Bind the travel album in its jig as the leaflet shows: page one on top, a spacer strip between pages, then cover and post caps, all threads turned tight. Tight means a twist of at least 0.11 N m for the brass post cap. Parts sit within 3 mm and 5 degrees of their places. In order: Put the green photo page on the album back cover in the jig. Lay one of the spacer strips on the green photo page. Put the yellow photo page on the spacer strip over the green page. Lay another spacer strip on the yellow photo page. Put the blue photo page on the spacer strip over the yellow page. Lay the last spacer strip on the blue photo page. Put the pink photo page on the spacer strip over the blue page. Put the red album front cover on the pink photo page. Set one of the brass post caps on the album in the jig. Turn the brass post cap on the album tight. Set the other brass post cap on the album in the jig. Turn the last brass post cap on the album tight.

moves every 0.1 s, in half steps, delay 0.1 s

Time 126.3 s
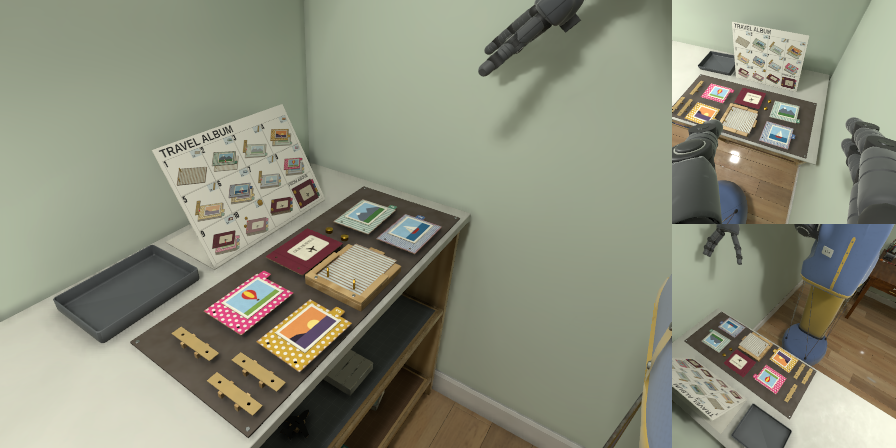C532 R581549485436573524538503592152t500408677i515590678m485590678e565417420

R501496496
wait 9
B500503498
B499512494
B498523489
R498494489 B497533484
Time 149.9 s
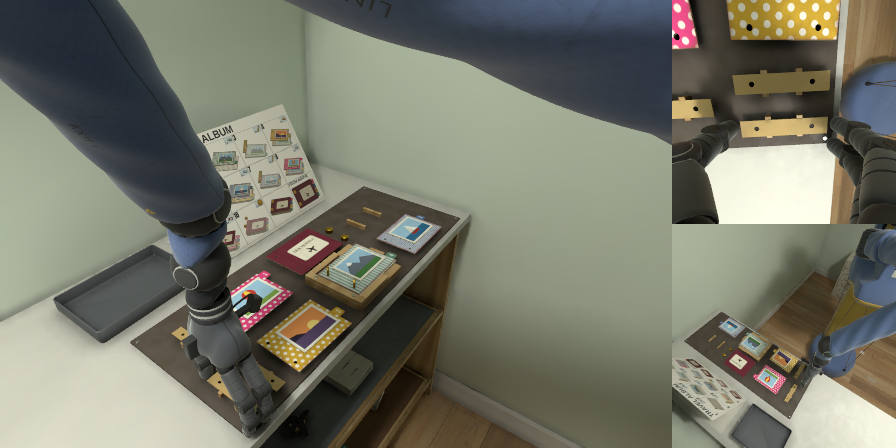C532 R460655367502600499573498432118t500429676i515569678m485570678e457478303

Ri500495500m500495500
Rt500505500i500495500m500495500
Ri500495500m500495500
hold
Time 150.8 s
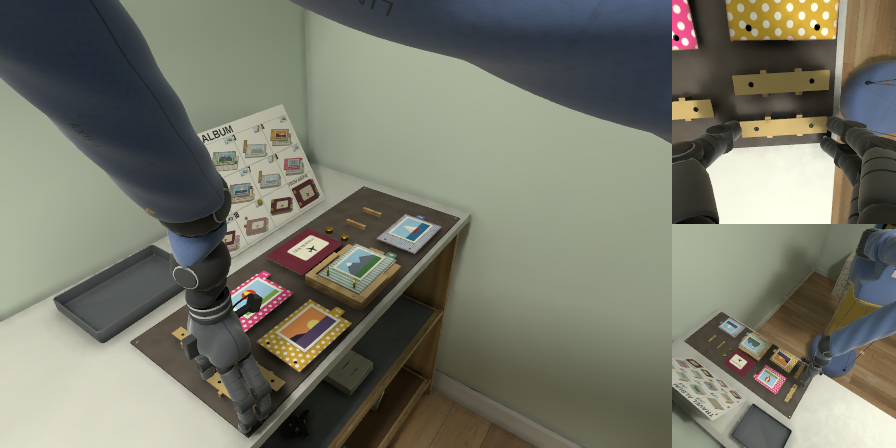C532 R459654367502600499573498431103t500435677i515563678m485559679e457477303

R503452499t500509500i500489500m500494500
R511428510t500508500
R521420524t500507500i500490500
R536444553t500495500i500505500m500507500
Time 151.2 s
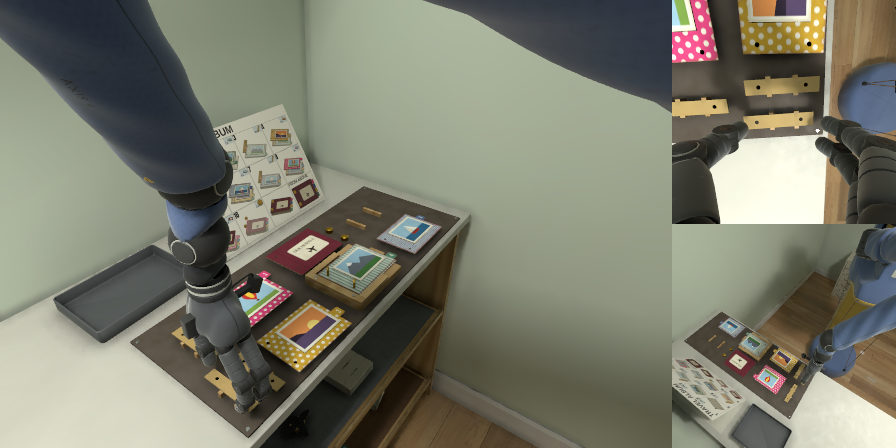C532 R461641369502600499573498431088t500443677i515554678m485553679e461467301

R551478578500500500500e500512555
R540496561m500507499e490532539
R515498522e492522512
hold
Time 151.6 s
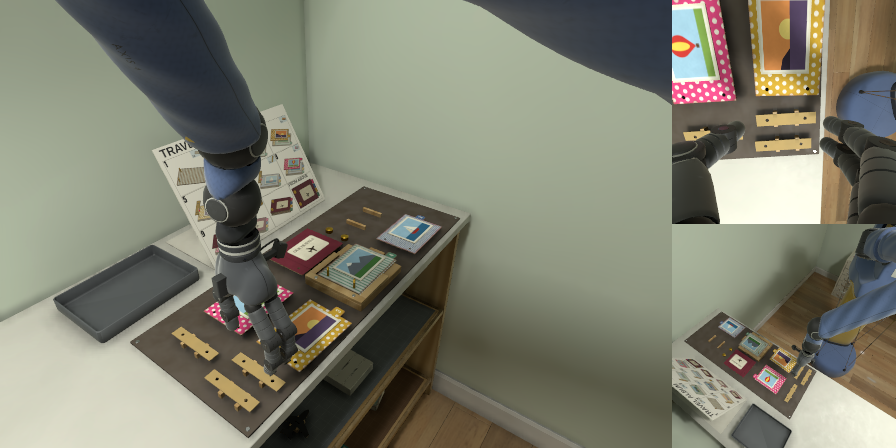C532 R469638381501600498573498431101t500437677i515561678m485561678e460469308

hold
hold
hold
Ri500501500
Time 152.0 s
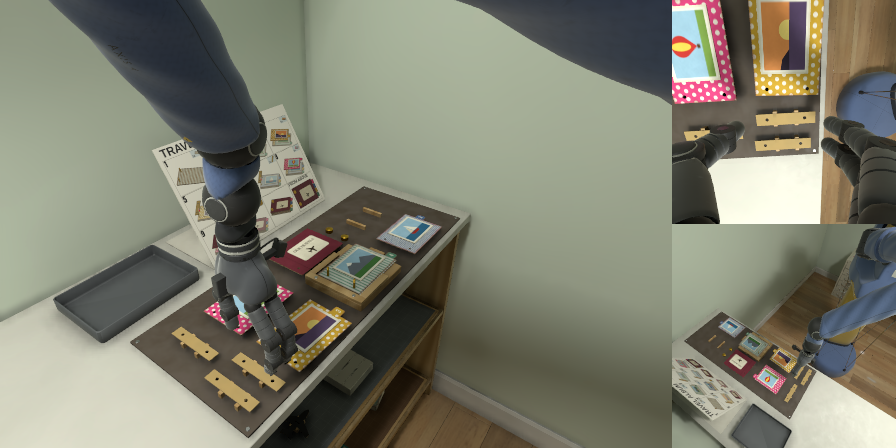C532 R469638381502600499573498431102t500437677i515561678m485562678e460469308

R492498487t500492500i500508500m500507500
R476496466i500509500m500508500
R461504448
R454522439
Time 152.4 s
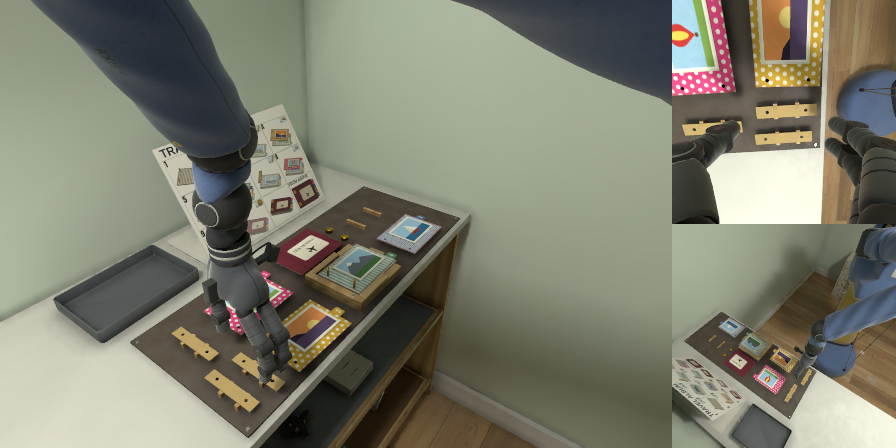C532 R463639375502600499573498431116t500430677i515569678m485569678e459470301

R462534451
R482538474e489530502
R496526494e492524516
R501510498e495514513
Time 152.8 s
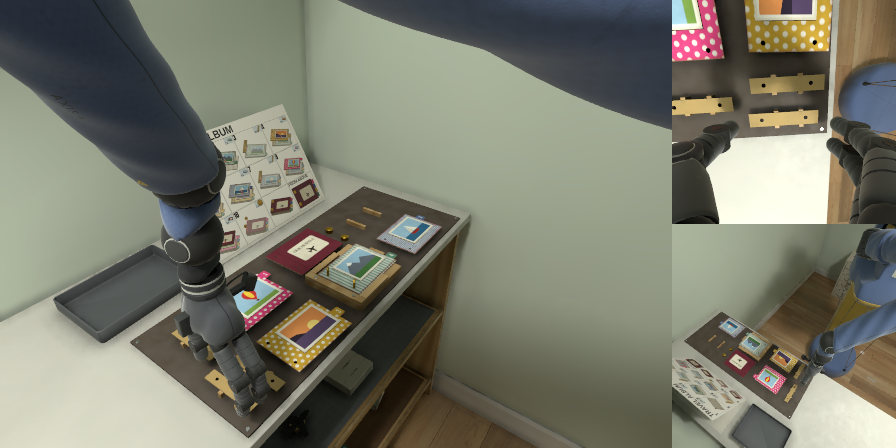C532 R458646369502600499573498431118t500429677i515569678m485569678e457475298

hold
hold
hold
hold
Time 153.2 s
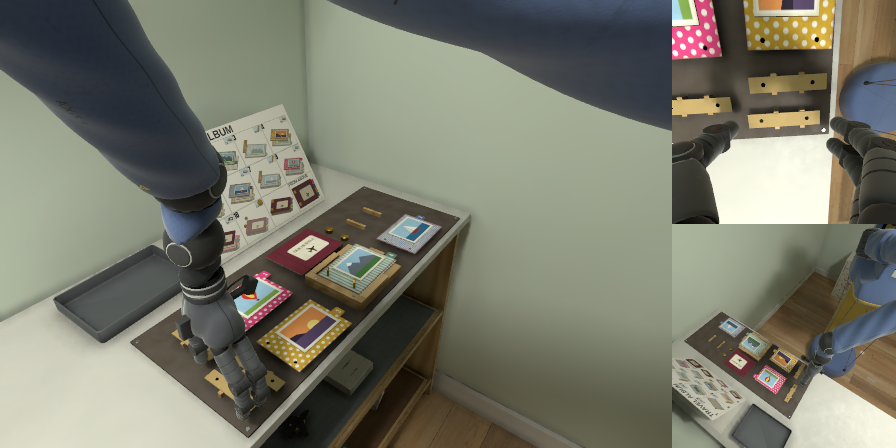C532 R458647368502600499573498431118t500429677i515569678m485569678e457475298

R502498501
R504496501
hold
R503496499
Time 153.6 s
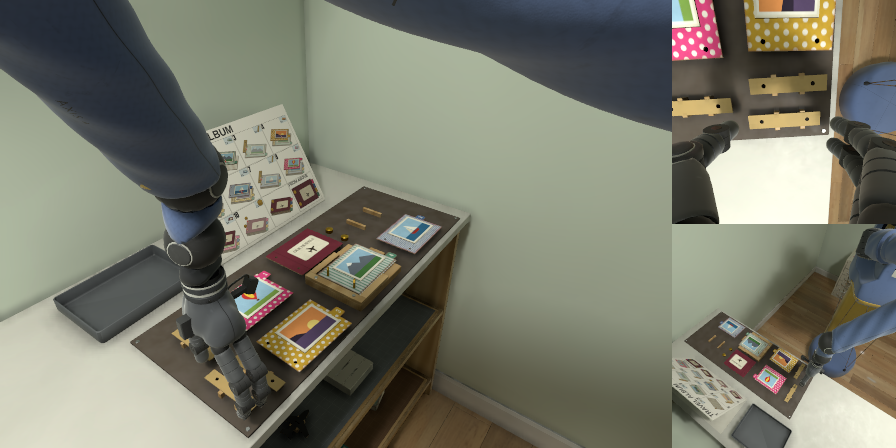C532 R458647369502600499573498431118t500429677i515569678m485569678e457475298

hold
hold
R499516496
R500532494500498500500
R500534494
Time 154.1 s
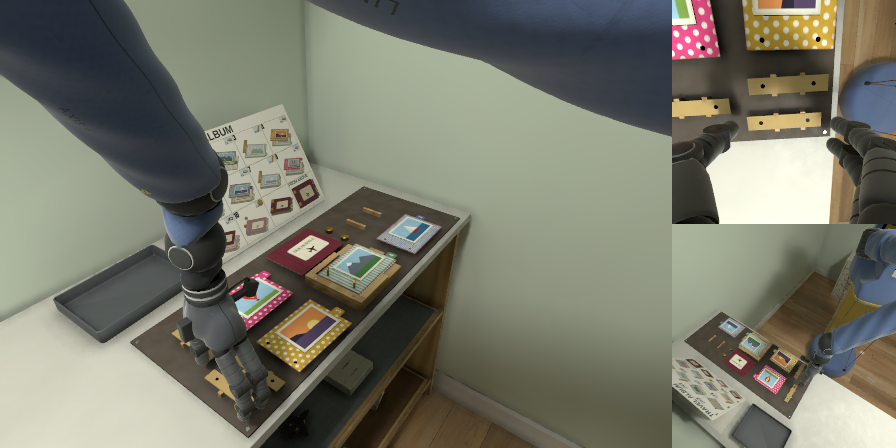C532 R458650368502600499573498432118t500429677i515569678m485569678e456478299

R499526497
R501514498
hold
hold
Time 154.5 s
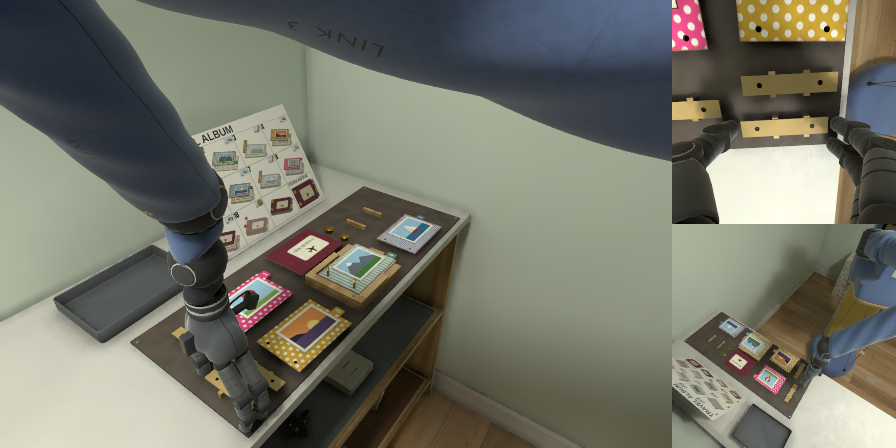C532 R458654368502600499573498432118t500429677i515569678m485569678e455482300

hold
Rt500506500i500497500m500495500
Ri500496500
Ri500496500m500495500
Ri500496500m500496500
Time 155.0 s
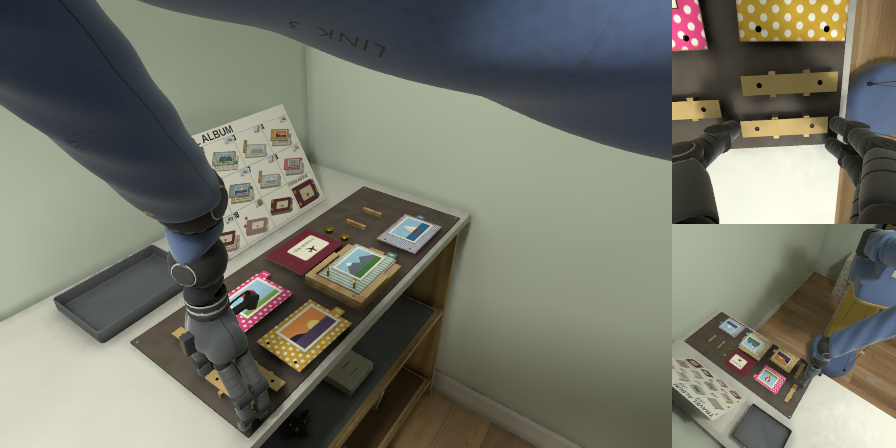C532 R458654368502600499573498432109t500434677i515566678m485565678e455482300

Ri500496500
Rt500502500i500496500
Rt500499500i500499500
Rt500502500i500498500m500496500
Rt500507500i500495500m500494500
Rt500509500i500493500m500493500
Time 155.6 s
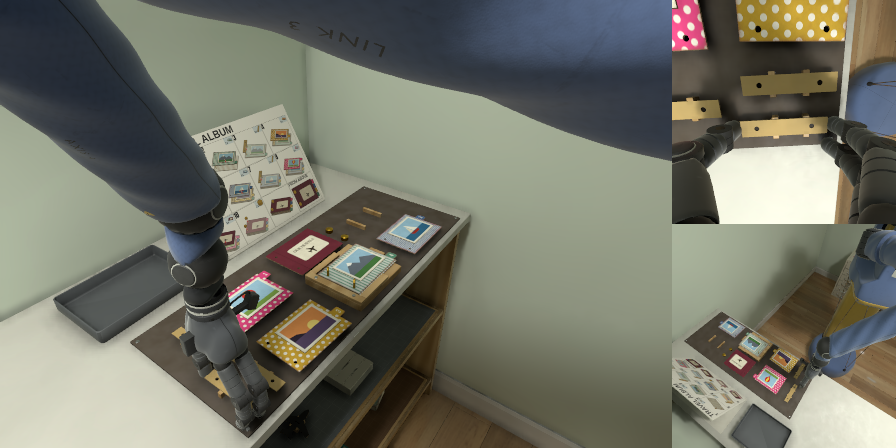C532 R458654368502600499573498432104t500435677i515564678m485559678e455482300

hold
Rt500507500i500491500m500495500
Rt500505500i500492500m500498500
Rt500503500i500493500m500501500
Rt500502500i500494500
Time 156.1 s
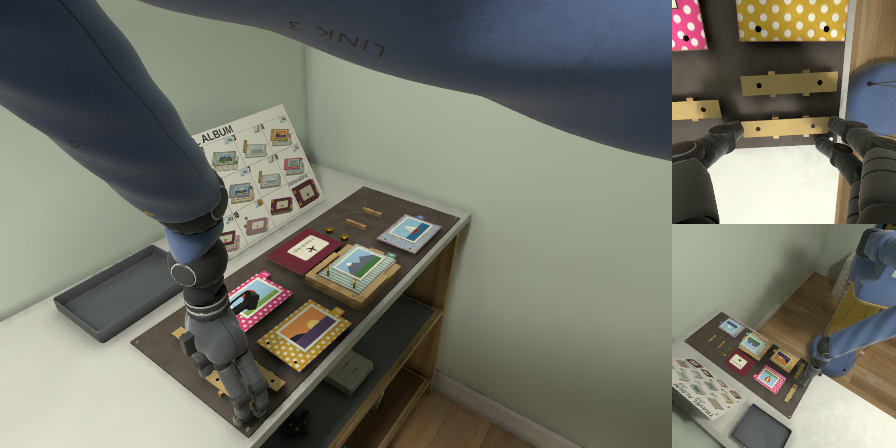C532 R458654368502600499573498432100t500436677i515564678m485554678e455482300

R501494496t500501500i500495500m500503500
R501474496
R504450501m500502500
R511428512i500497500e518450504
R521422524t500502500e521446518
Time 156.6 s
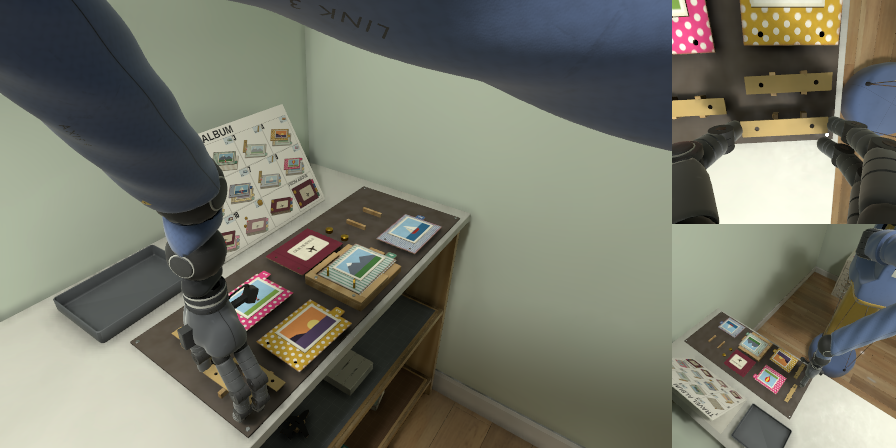C532 R459647369502600499573498432102t500435676i515563677m485557678e457474298

R537446551i500497501m500501500e514470543
R550478575e506498572
R557496584e505512589
R558498587e496532571
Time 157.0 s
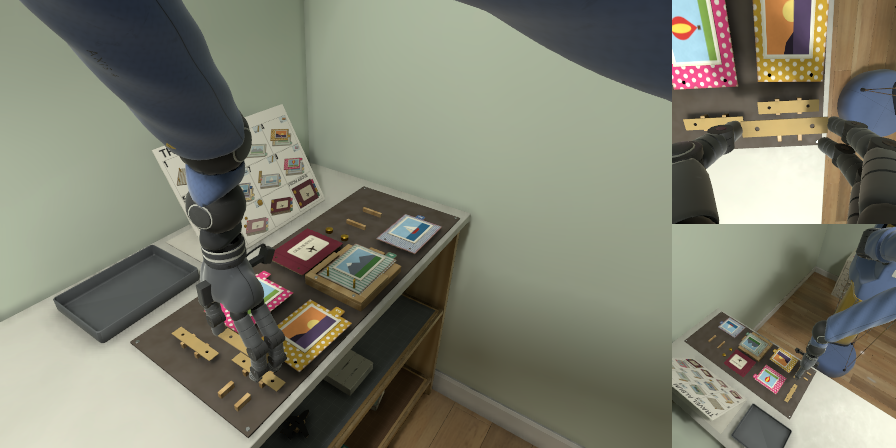C532 R467638381501600499573498432103t500435676i515564678m485557678e460470311

R559498585t500501500e490550558
R558496582
R560496583
R561496585
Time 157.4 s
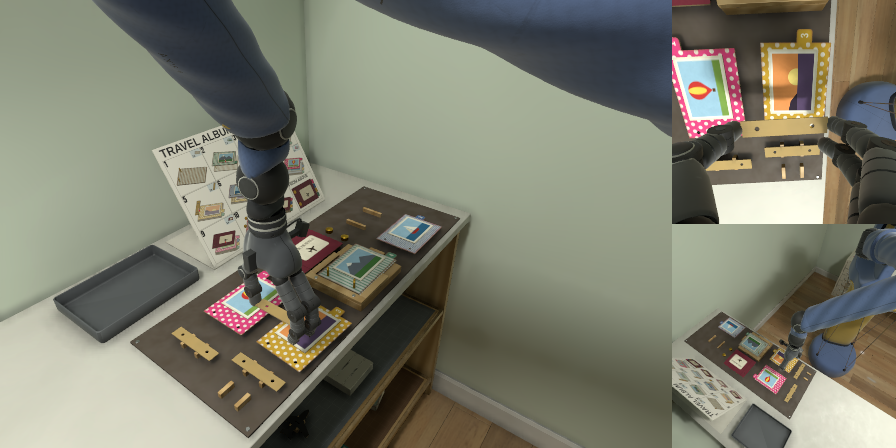C532 R480638401502600499573498432103t500435676i515564678m485557678e460477325

R561496585
R557496584502502501500e524516589
R556496581e528514588
R556498581e529522587
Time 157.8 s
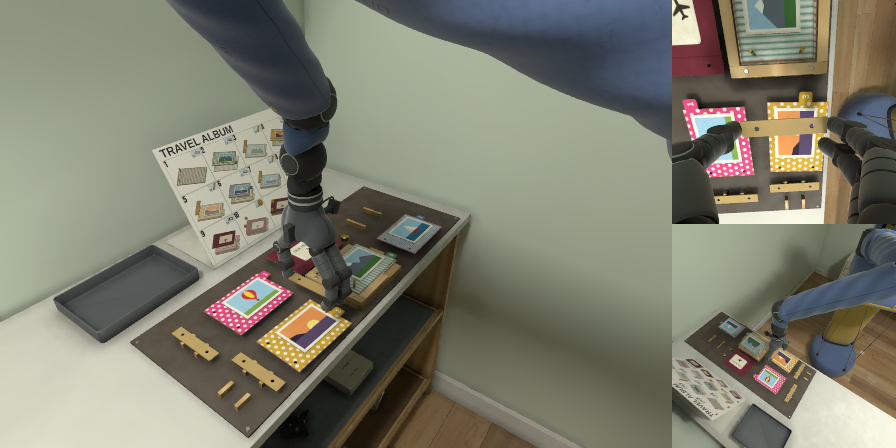C532 R493638420501600498573498432103t500435676i515564678m485557678e466479344

R551510571e525532579
R541520557
R525526532
R509524510
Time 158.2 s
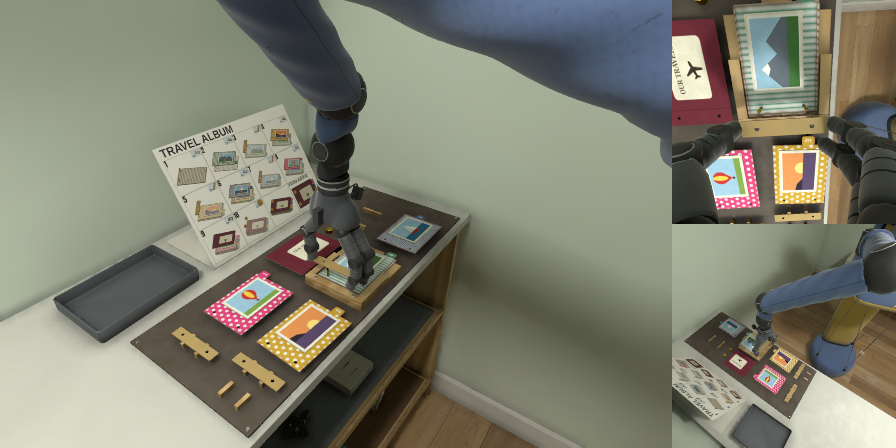C532 R503642434501600498573498432103t500435676i515564678m485557678e470485357

R503512499
hold
hold
hold
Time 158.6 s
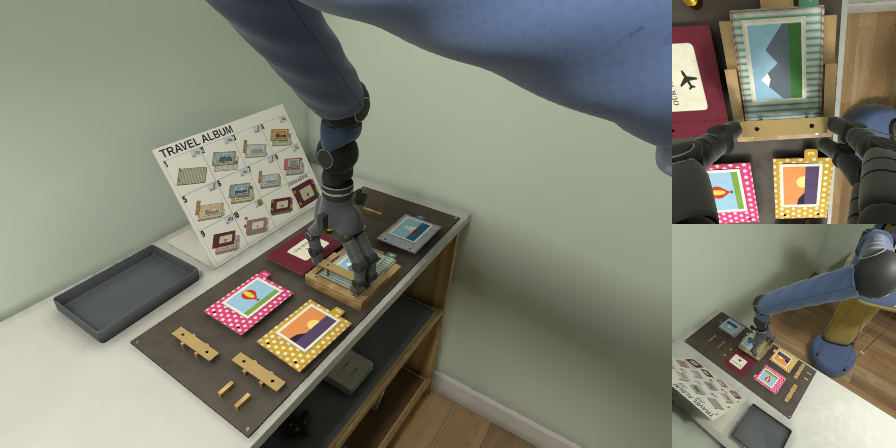C532 R504645435501600499573498431103t500435676i515564678m485557678e470487357

R501500498
R501502498
R501504498
R503506499
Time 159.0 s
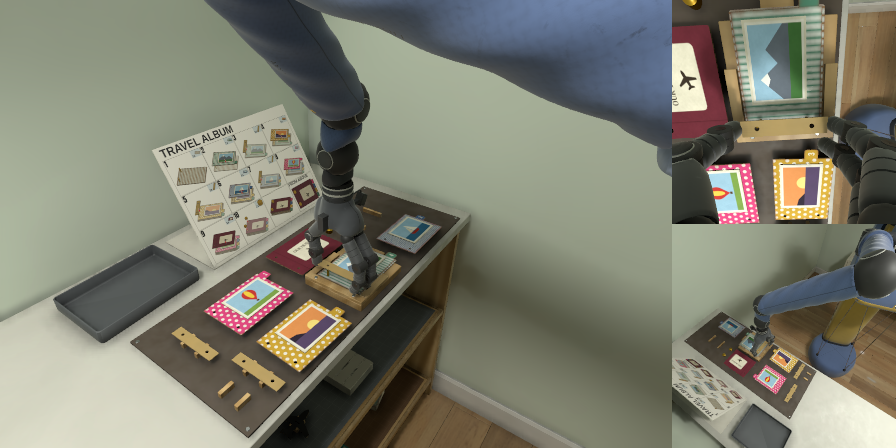C532 R504646435501600499573498431103t500435676i515564678m485557678e470488358

R503506499
R501506498
R501504498
R503502497
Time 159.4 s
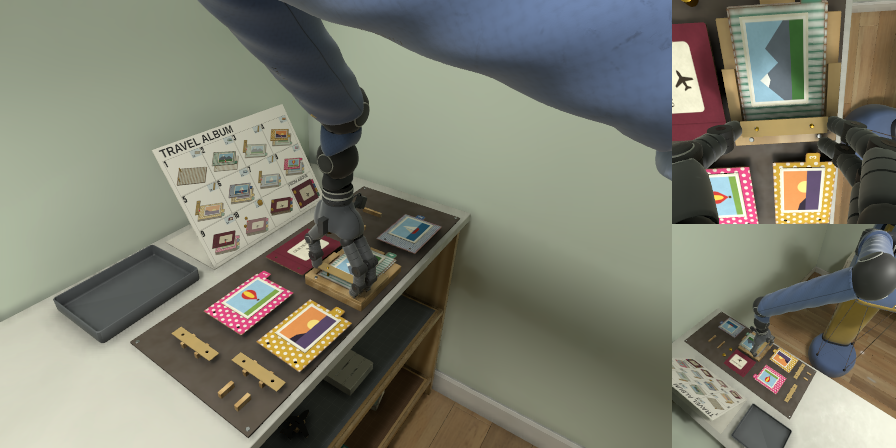C532 R503648435501600499573498431103t500435676i515564678m485557678e470489358

R501500496
R501498498
R501498498
R501498496
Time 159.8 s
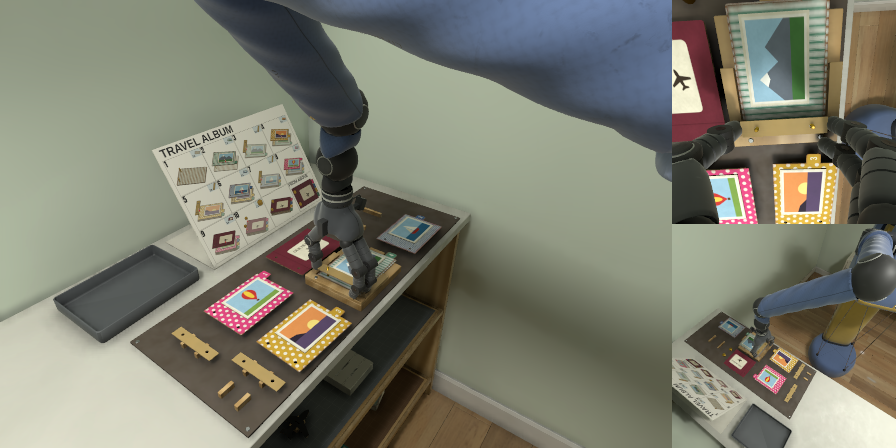C532 R503648435502600499573498431103t500435676i515564678m485558678e469490358

R503498497
hold
hold
R503498499
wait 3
Rt500501500i500499500
Rt500501500i500500501
Rt500498500i500502500m500502500
Rt500497500i500503500m500503500
Rt500495500i500504500m500505500
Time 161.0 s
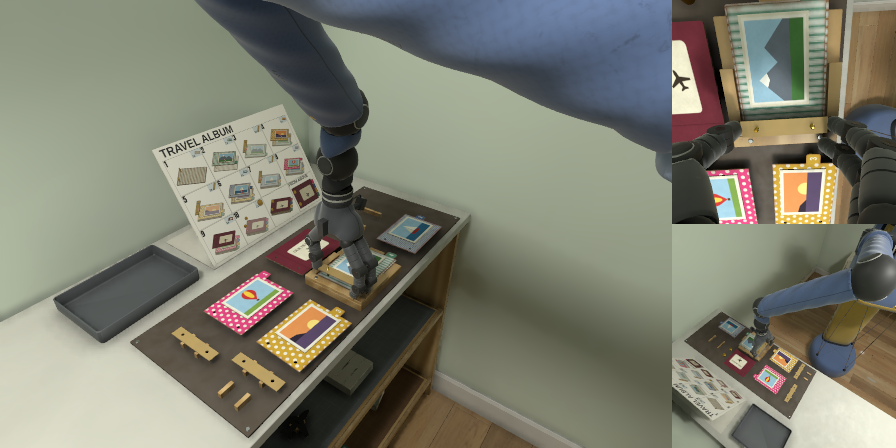C532 R504648435502600499573498431105t500434676i515565678m485558678e470490358

Rt500494500i500508500m500513500
R501498496i500508500m500513500
Rt500498500i500507499m500511499
Ri500501499m500507499
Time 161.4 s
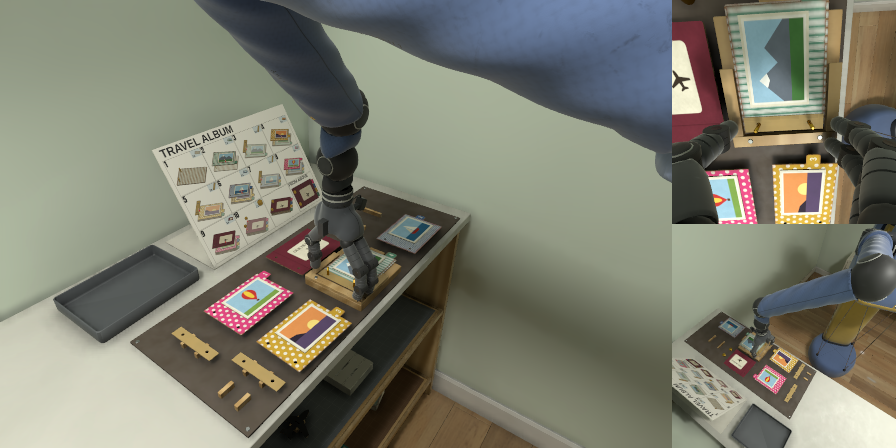C532 R504648435502600499573498431121t500428676i515573678m485570678e469490358

Ri500497500m500501500
Rt500501500i500496500m500497500
Rm500496501
Rt500501501
Rt500499501
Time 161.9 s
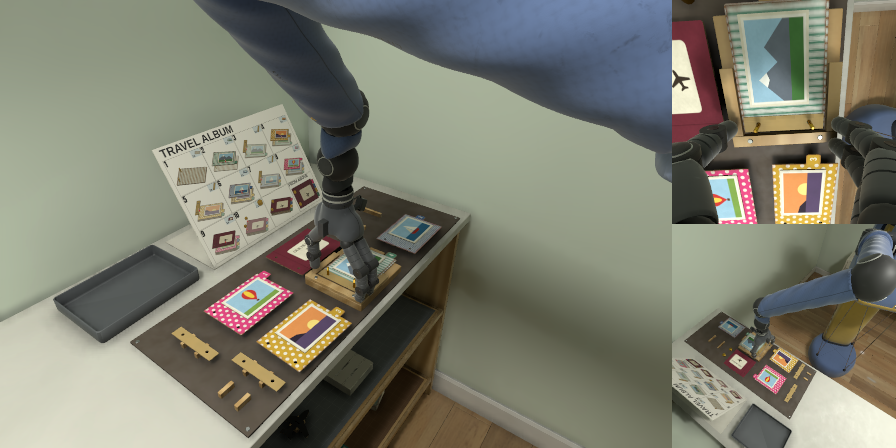C532 R504648435501600499573498431120t500428677i515570678m485571678e469490358

R501498498t500502501i500497501m500496501
R501486498t500506501i500494501m500493501
R501466496t500508501i500493501m500492501
R495452477500498500500t500499499i500502499m500502499e502466484
R483448447500496500500i500504499m500504499
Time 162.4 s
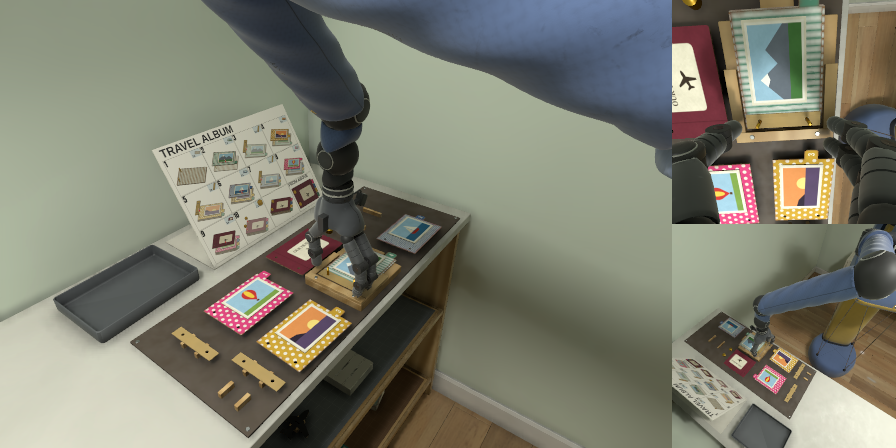C532 R503643433501600499573498432109t500434678i515565679m485565679e469485356

R472460422500494500500
R472480422500492500500i500502500
R486496457
hold
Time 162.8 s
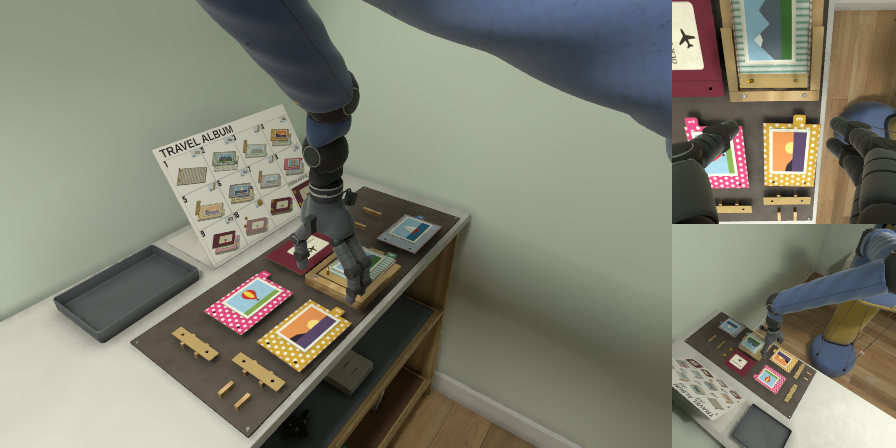C532 R498638420501600500576499435117t500430676i515569678m485569678e465480342

hold
R504498499
hold
hold
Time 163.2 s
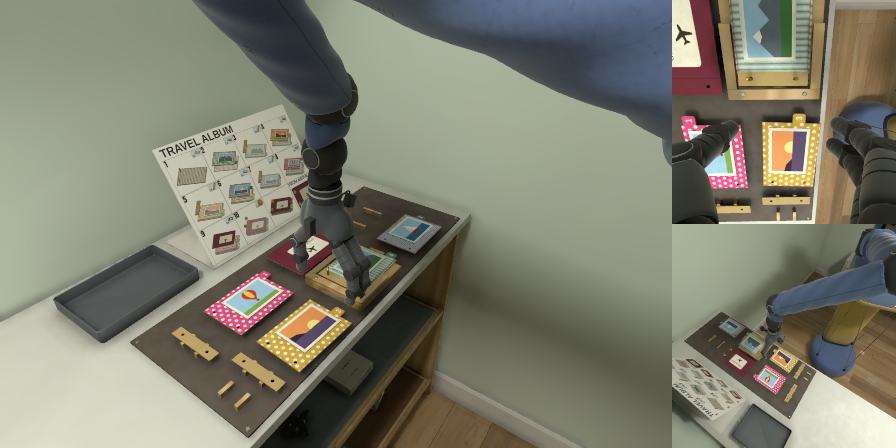C532 R498638420501600499576498435117t500430676i515570678m485569678e465480343

hold
hold
R499500491
R487516459500496500500
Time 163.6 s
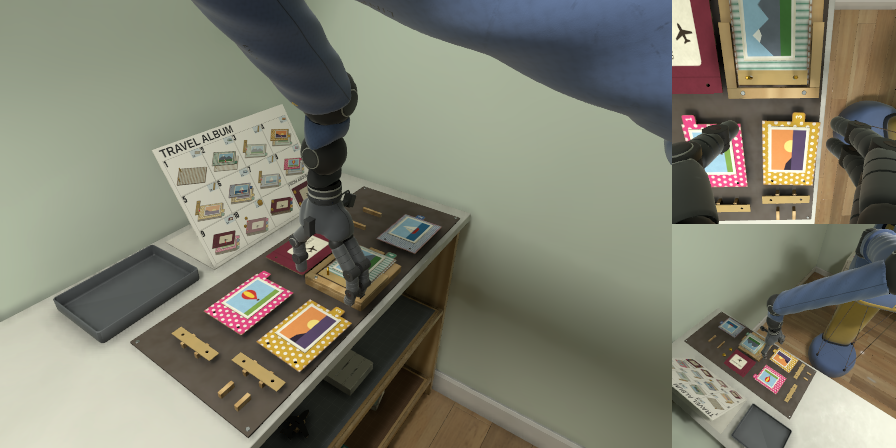C532 R498638420501600499576498435117t500430676i515570678m485569678e465480342

R478532431500494500500
R481534446
R494528476500498500500
R501516496
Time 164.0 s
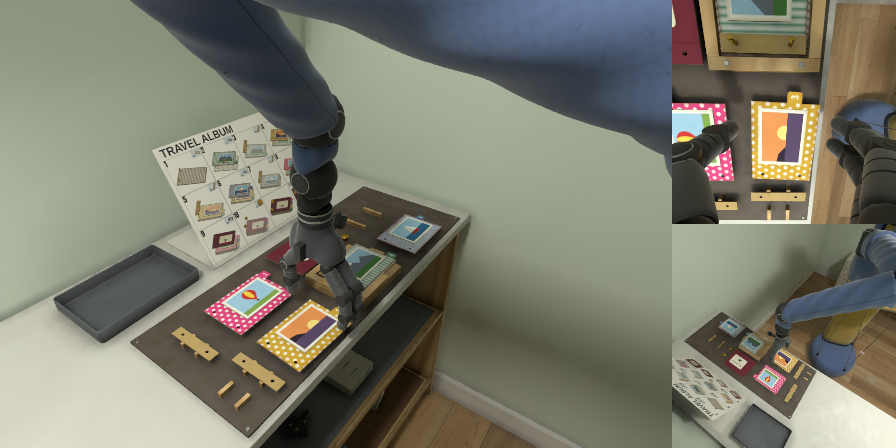C532 R494645410502600499578498437117t500430676i515570678m485569678e461485335

hold
hold
hold
hold
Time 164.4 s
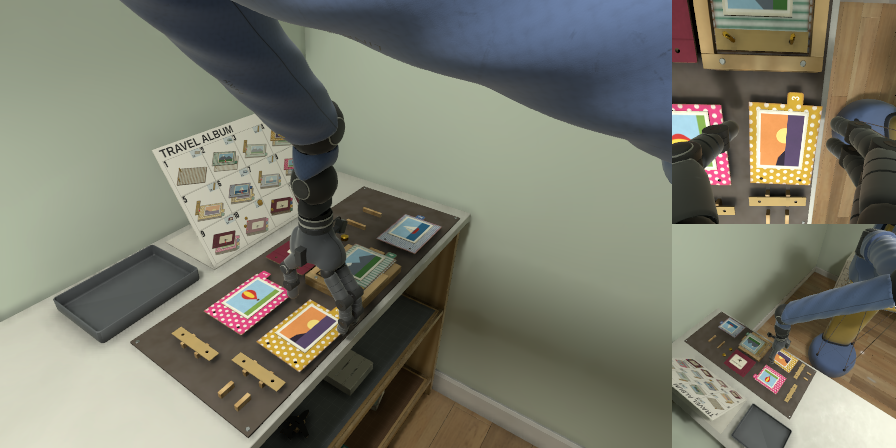C532 R494646410501600499578498438117t500430676i515570678m485569678e461486336

hold
hold
hold
hold
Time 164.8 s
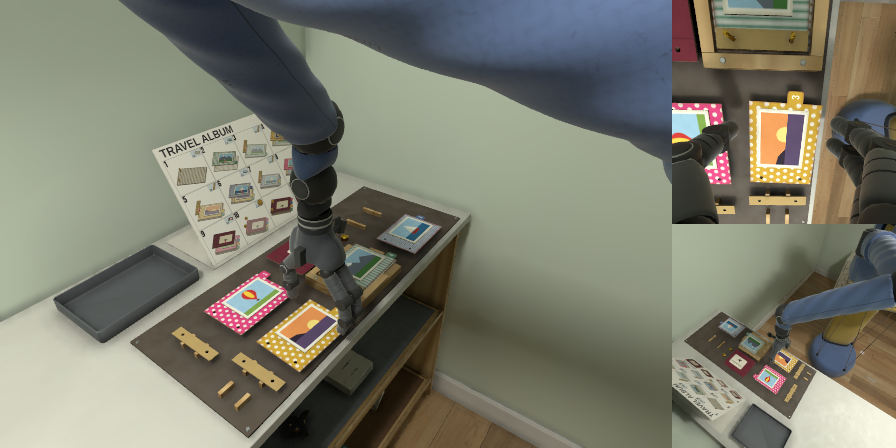C532 R494647410501600499578498438117t500430676i515570678m485569678e461486336

R501496496
hold
hold
R500514494
R499532491e497526514
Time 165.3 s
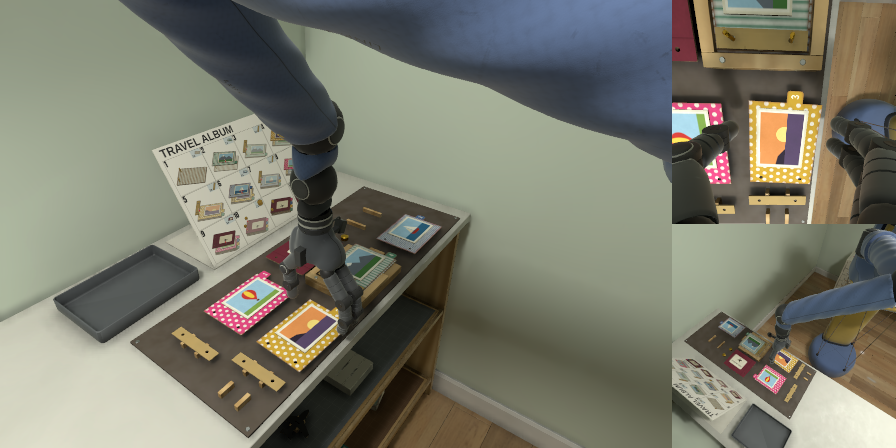C532 R494647410501600499578498438117t500430676i515570678m485569678e460487336

R498536493e495532513
R499526497e496530511
R501514496e497522508
Re500510506
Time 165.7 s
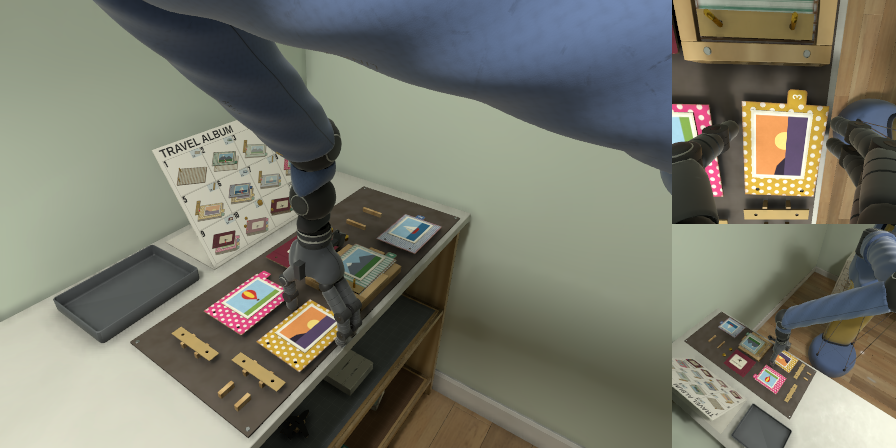C532 R494654409502600498578498438117t500430676i515570678m485569678e460492337

hold
hold
Rt500506500i500495500m500495500
hold
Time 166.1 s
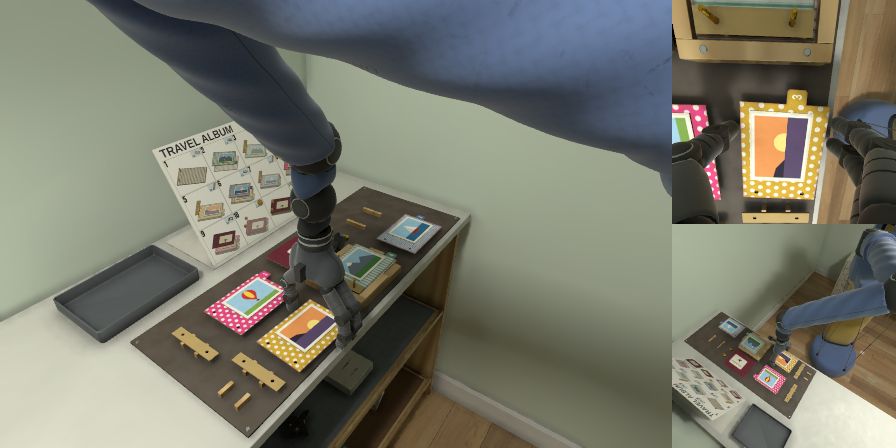C532 R494654409501600499578498438117t500430676i515570678m485569678e460492337

Ri500494500m500494500
Ri500495500m500495500
Rt500499501i500498501m500498501
Rt500505501i500496501m500495501
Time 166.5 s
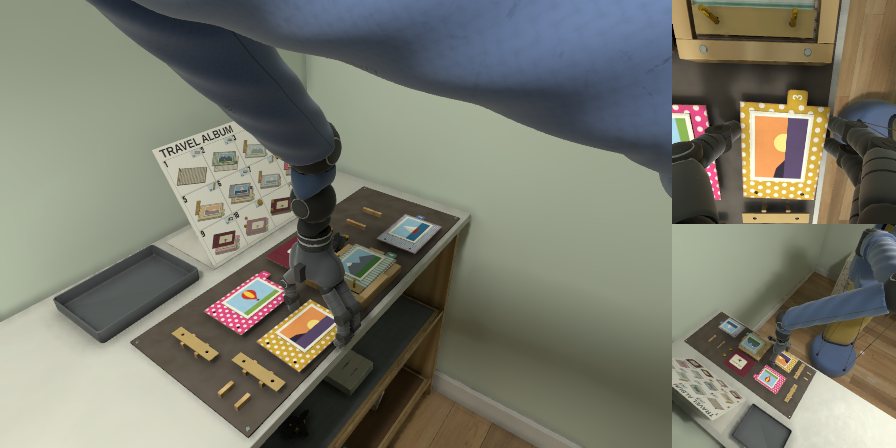C532 R494654409501600499578498438108t500434676i515564678m485564678e460492337

Rt500511501i500493501m500492501
Rt500512500i500492500m500492500
R501494498t500513500i500490500m500490500
R501476498m500489500
R503452499i500490500
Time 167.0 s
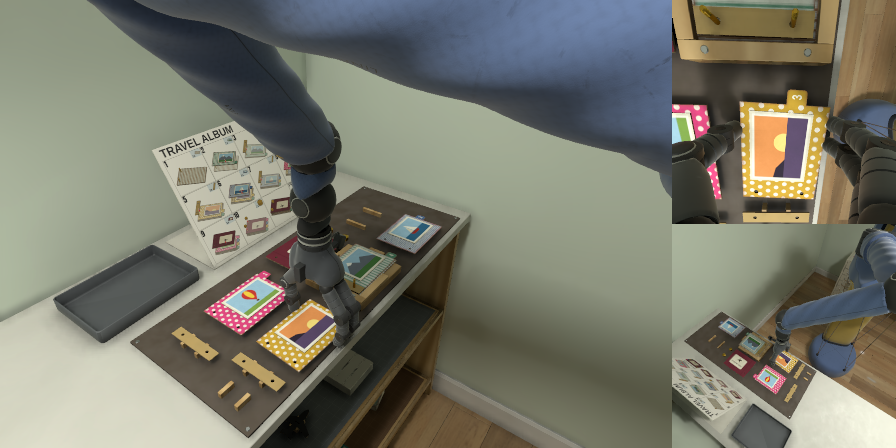C532 R494653409501600499578498438105t500435677i515563678m485562678e460490337

R508430507
R515420522e519448511
R528442548e525468543
R542472574500498500500e526498571
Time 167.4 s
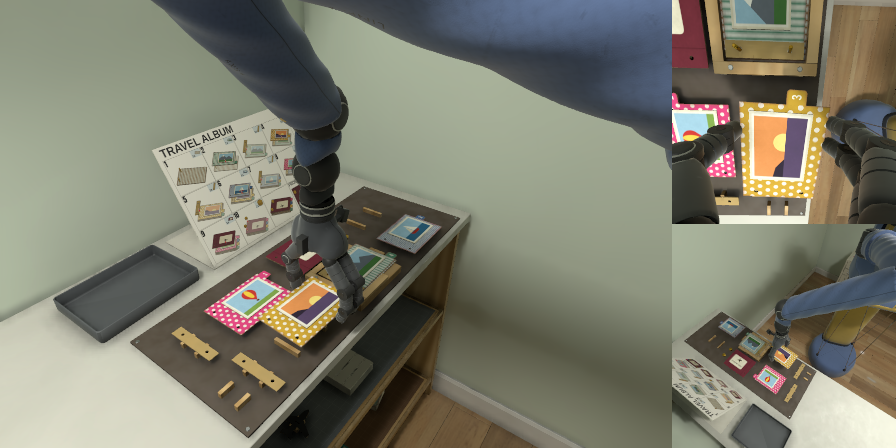C532 R497638415501600499578499438105t500435677i515562678m485562678e464480339

R548492585t500511500i500491500m500491500e528518584
R549496589500498500500i500492500e531524587
R548498585e534522584
R551494584502498501500t500510500m500492500e538518584
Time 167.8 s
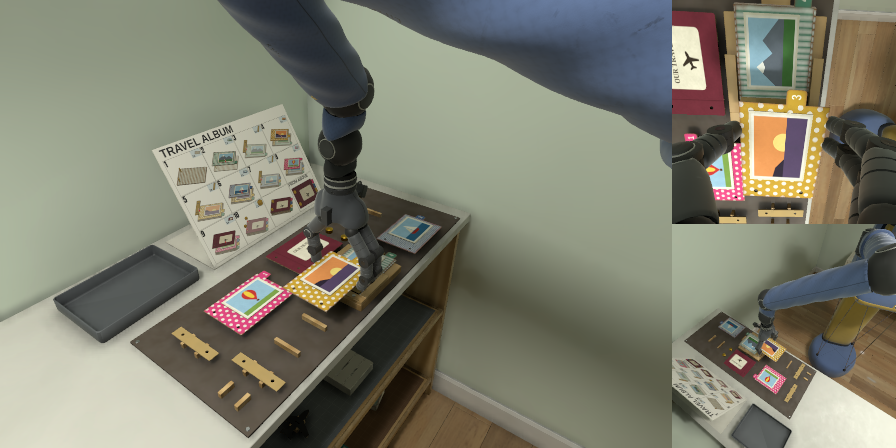C532 R507638434502600498579498439105t500434677i515562678m485562678e470483356

R551494584502498501500i500493500m500493500
R549496583502498501500
R542508574500498500500t500509501
R532516558i500494501
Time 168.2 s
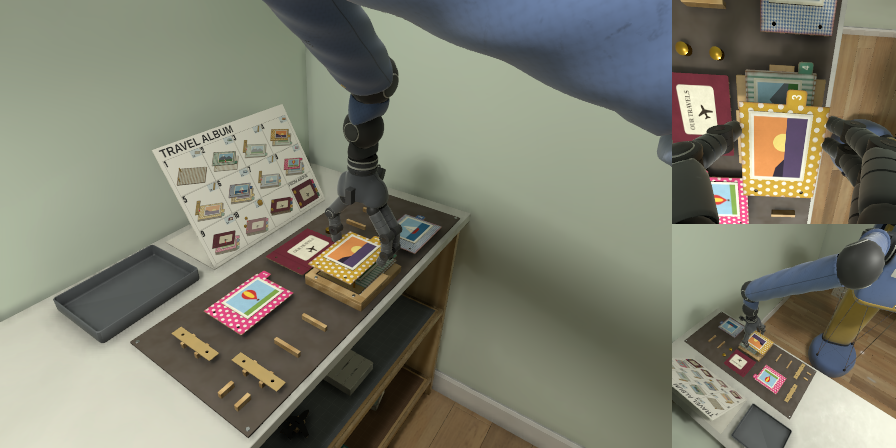C532 R518639452502600498580497440105t500434676i515562678m485562678e479487372

R518522532t500508501m500494501
R507520509m500494500
R503512499t500510500i500493500m500493500
Rt500512500i500491500m500491500
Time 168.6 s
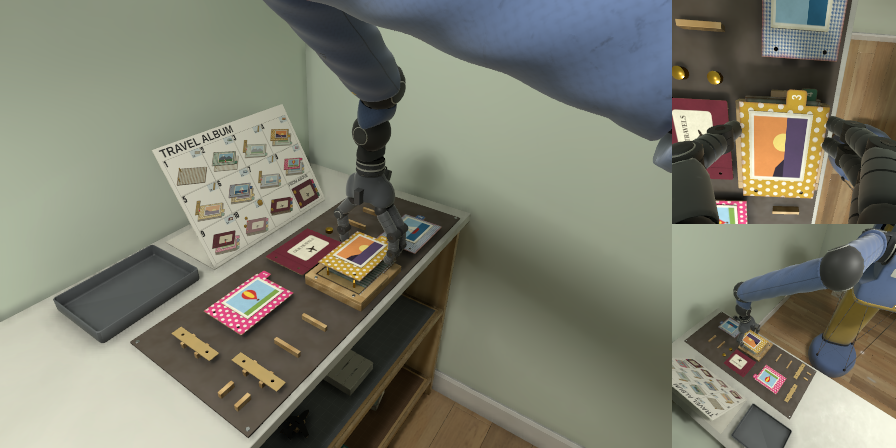C532 R520644457502600498580497440106t500434677i515563678m485562678e481492377

R501496496502498501500t500513500
Rt500512500
Rt500511500i500492500
Rt500510500m500492500
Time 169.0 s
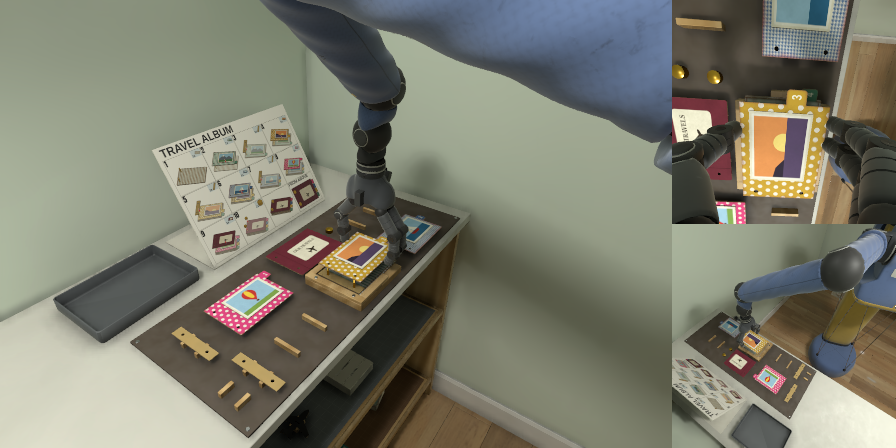C532 R521644457501600499581498441105t500435676i515562678m485562678e481492376

R500496500
R502498501t500509501i500493501
R503504499m500493501
R501510498t500508501i500494501e506512513
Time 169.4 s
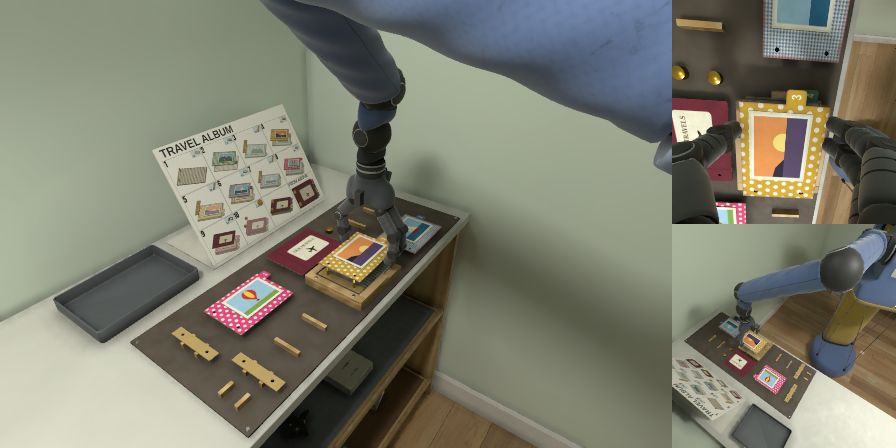C532 R521644457502600499581498441106t500434677i515562678m485562678e481493377

R501510498t500510500i500494500
R501508498t500512500i500492500m500491500
R501504496t500513501i500491500
R501500496m500490500
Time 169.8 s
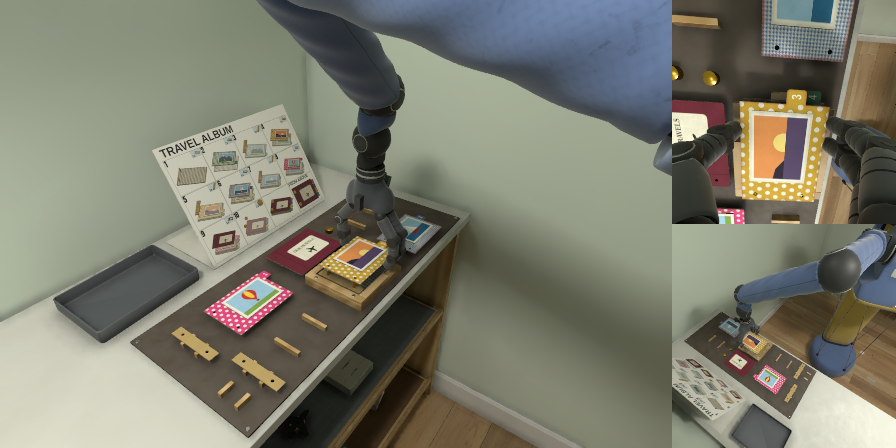C532 R520647457502600499581498441105t500435677i515562678m485562678e481494378

R501498498
R501498498t500512500m500491500
R501498496
hold
Rt500511500i500492500
R503496497m500492500
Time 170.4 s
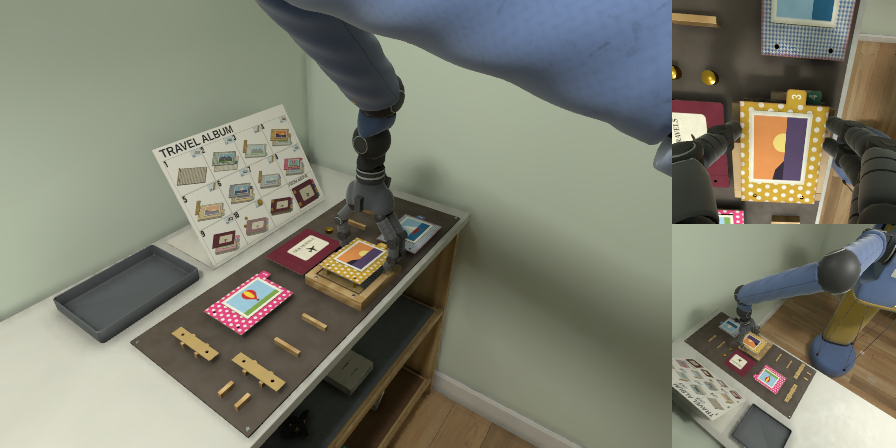C532 R520647457501600499581498441105t500435677i515562678m485562678e481494378

R503498499t500510500
Ri500493500
R501498498t500509501m500493501
Ri500494500
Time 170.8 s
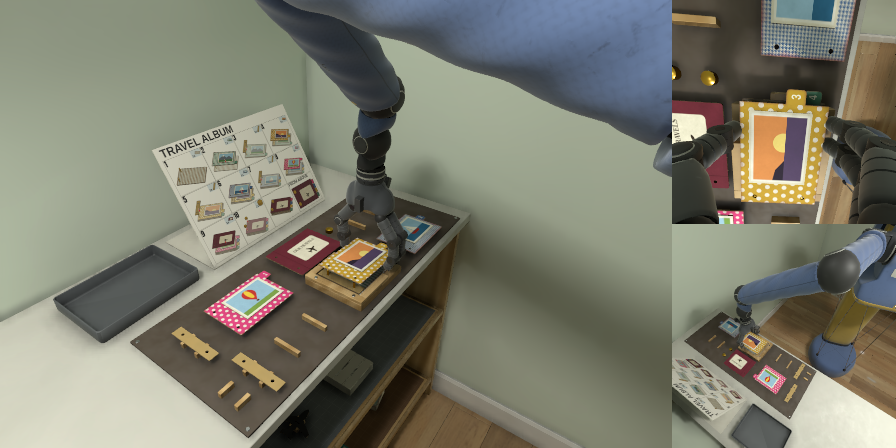C532 R521648457501600499581498441105t500434676i515562678m485562678e481494378

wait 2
R501498496t500511500i500492500m500492500
R502498494t500512500m500491500
Rt500513500i500490500m500490500
R503496499t500512500i500491500
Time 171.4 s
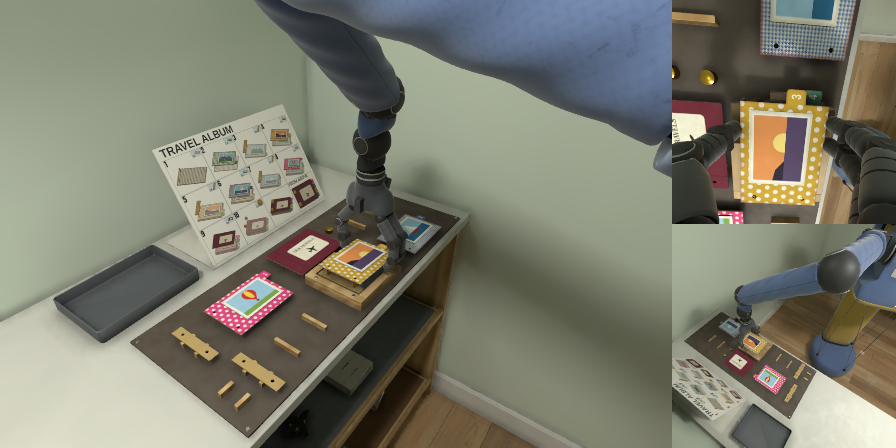C532 R521648457501600499581498441105t500435677i515562678m485562678e481494378

R502496501t500511500m500491500
R500496500i500492500m500492500
R499496497t500510500i500493500
hold
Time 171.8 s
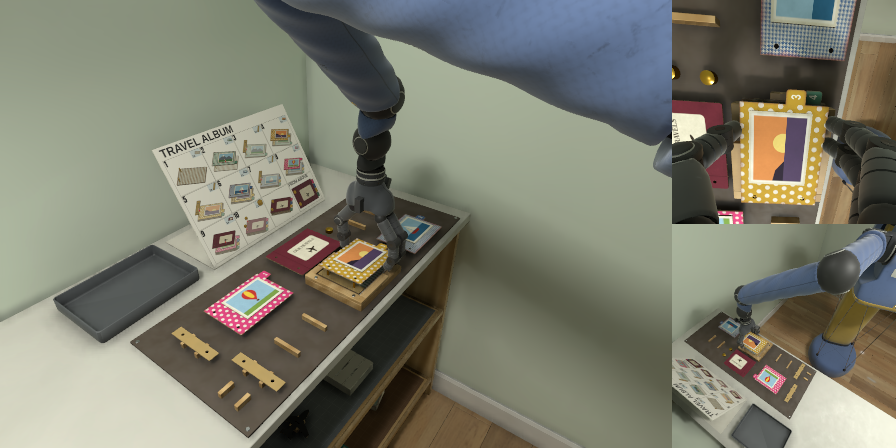C532 R520648457501600499581498441105t500434676i515562678m485562678e481494378

R501496496t500509501m500493501
Ri500494500
Rt500508501
hold
Rt500511500i500493500
Rm500492500
R503496499
R503486499i500492500
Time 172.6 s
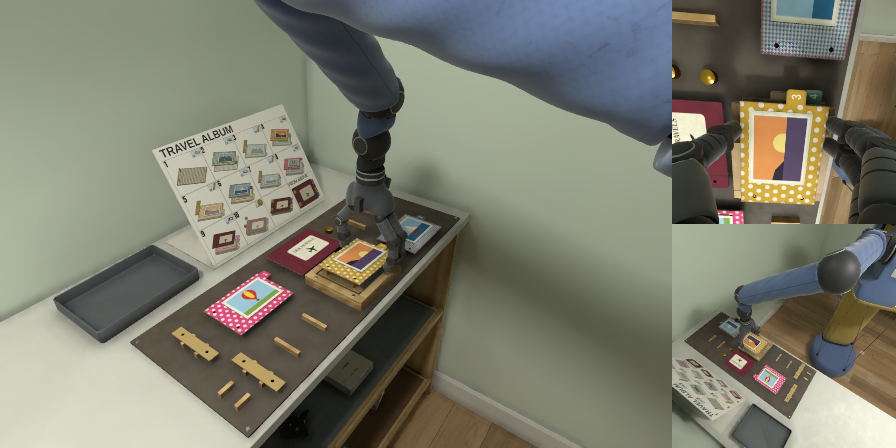C532 R520648457501600499581498441105t500434676i515562678m485562678e481494378

R503478497
R501476496
R501480498t500509500i500493500m500493500
R501486498t500509501
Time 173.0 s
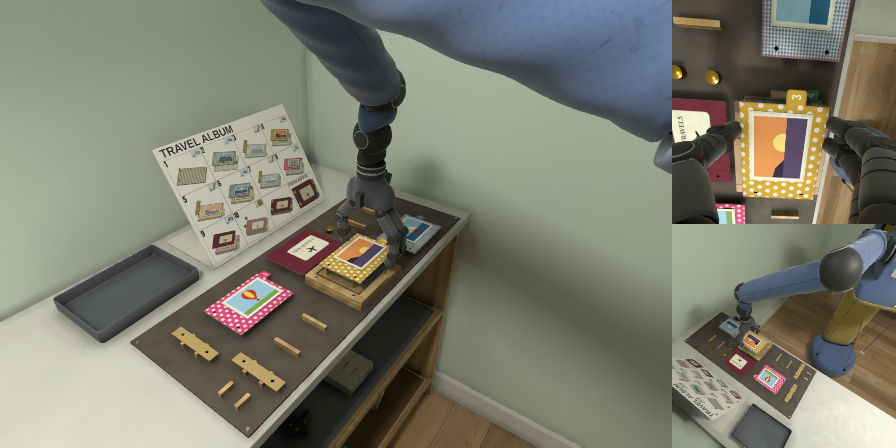C532 R521644457501600499581498441105t500434676i515562678m485562678e481492377

Ri500494501
Rt500508501
Rm500494500
Rt500510500i500493500m500493500
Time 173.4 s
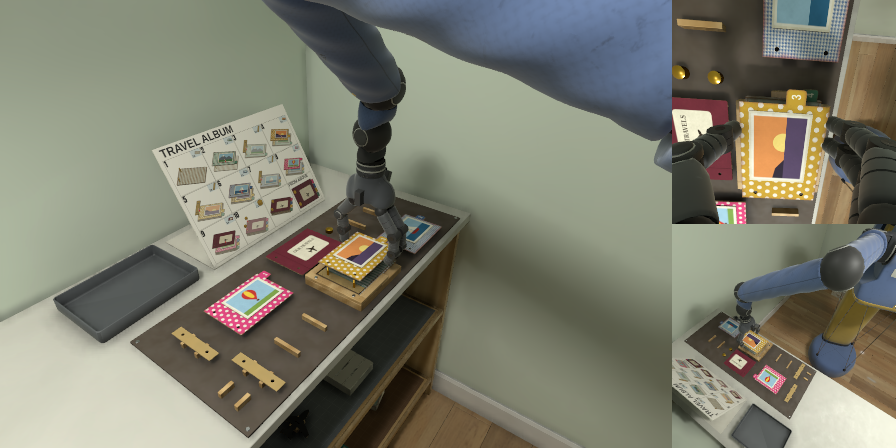C532 R520644457501600499581498441106t500434677i515562678m485562678e481491377

R501506498t500512500m500492500
R501514498i500492500
R503514499t500510500
R501508498i500492500
